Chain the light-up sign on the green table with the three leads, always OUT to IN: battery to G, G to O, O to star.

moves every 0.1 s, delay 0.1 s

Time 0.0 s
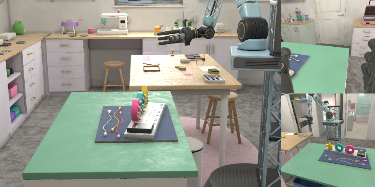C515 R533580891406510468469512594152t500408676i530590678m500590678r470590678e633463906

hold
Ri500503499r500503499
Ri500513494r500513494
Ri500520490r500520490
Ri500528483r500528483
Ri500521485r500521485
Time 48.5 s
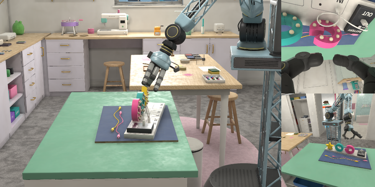C515 R501616724450585482506483402018t500478658i530625657m500519660r470625657e616475750

R494498498494506496500
R494499498494506496500
R494499499494506496500
R489498496490511493500
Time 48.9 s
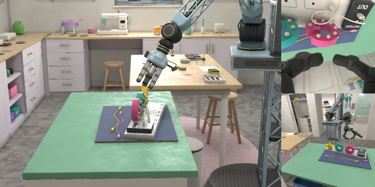C515 R498616723453586479497475403018t500478658i530625657m500519660r470625657e614476750

R480498493484518488500
R473499491480524483500e474517496
R469503490478527479500e464522498
R466507489476528476500e454527502
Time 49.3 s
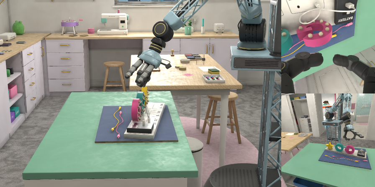C515 R492615720461588473472460413018t500478658i530625657m500519660r470625657e608480749

R461511489475529473500e443531508
R458515490476528470500e436538513
R458519489477527469500e432544518
R459525489479525469500e432551521
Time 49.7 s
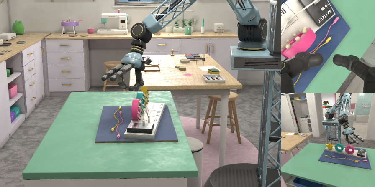C515 R478619715480588457427457447018t500478658i530625657m500519660r470625657e588493750

R462530489481522469500e435555524
R470534491485517474500e445554522
R479536492489513481500e457549518
R490538494493508489500e474539510
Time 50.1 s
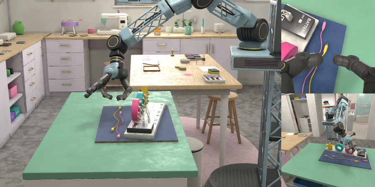C515 R464630711499581441403485481018t500478658i530625657m500519660r470625657e563514757

R497539495e484532503
R501538496498501499500
R503534496
R503528498
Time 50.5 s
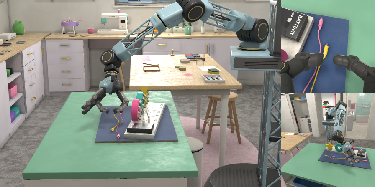C515 R461646708504577436401495488018t500478658i530625657m500519660r470625657e555528759

R503522498
R502513499
hold
hold
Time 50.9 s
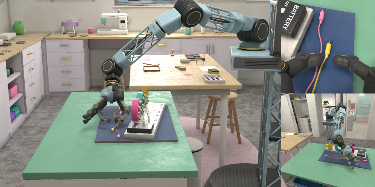C515 R462655707504577436401495488018t500478658i530625657m500519660r470625657e553533759

hold
hold
R500505497
R500510494
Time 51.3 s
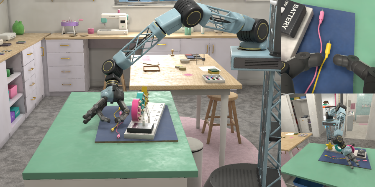C515 R462655707503577436401495489018t500478658i530625657m500519660r470625657e553533759

R500515491e499515495
R500515491e501515494
R501512493
R501508495
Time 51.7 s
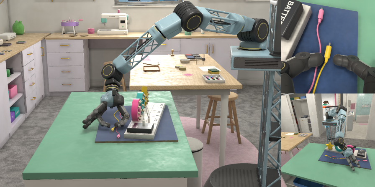C515 R462661704504577436401495489018t500478658i530625657m500519660r470625657e553539758

hold
hold
R500501499t500501500m500499500
R500501499t500504500m500495500
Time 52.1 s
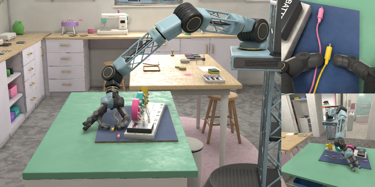C515 R463662703503577436401495489017t500479657i530625657m500519660r470625657e553540758

hold
Rt500499500m500495500
Rm500495500
Rm500495500
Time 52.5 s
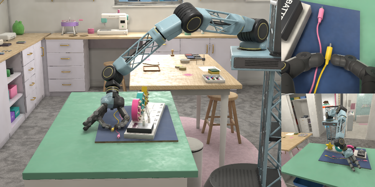C515 R463662703503577436401495489011t500480657i530625657m500514660r470625657e553540757

Rt500499501m500495500
Rm500495500
Rm500495500
Rm500495500
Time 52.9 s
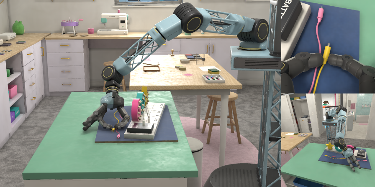C515 R462662703503577436401495489006t500479657i530625657m500508660r470625657e553540758

Rt500501501m500499500
Rt500510497i500498502m500487492r500496503
Rt500518491i500494505m500476481r500493506
Rt500523487i500491508m500468473r500492506
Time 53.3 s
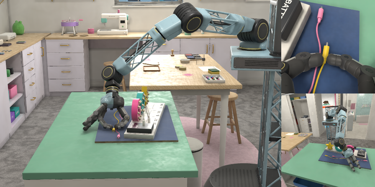C515 R462662703503577436401495489004t500480658i530624658m500507661r470622658e553540758

Rt500523486i500492507m500467473r500492506
Ri500492506r500492506
Rt500524485i500492506r500492505
Rm500467472r500492505
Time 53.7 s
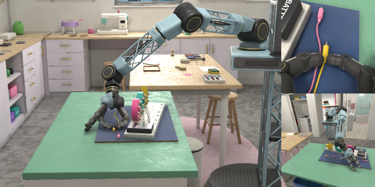C515 R462662703503577436401494489003t500480659i530610669m500507661r470615664e553540758

Rt500525484i500498501m500466472r500492505
Rr500492505
hold
Rt500526483i500497502m500466471r500492505e495501505
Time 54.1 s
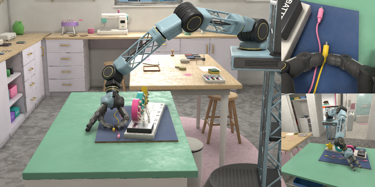C515 R462661704503577436401494488003t500480659i530607670m500506661r470612666e553539757

Ri500495503r500492505e491497512
Re488494518
Re488494520
Re487495521
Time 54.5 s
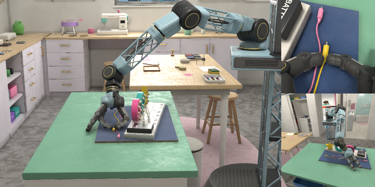C515 R462661703502577436401493489003t500480660i530603673m500506661r470610667e550536763

Ri500498501r500492505e487496522
Re487498521
Re488499521
Re488500521
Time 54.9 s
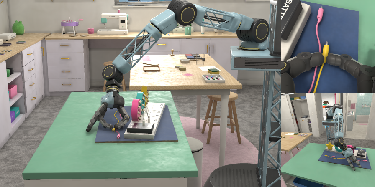C515 R462661704502577436401493489003t500480660i530602674m500506661r470610668e546533771

Re488501522
Ri500498501r500492505e488503521
Re489504520
R501503498e489504521
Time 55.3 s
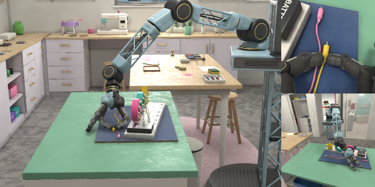C515 R462661703502577436401493489003t500480660i530601674m500506662r470609668e542532778

R500500498e492503516
R500494498499499498500e496500510
R500485499500498500500i500499500m500465470r500492505
R500474502500498502500r500492505
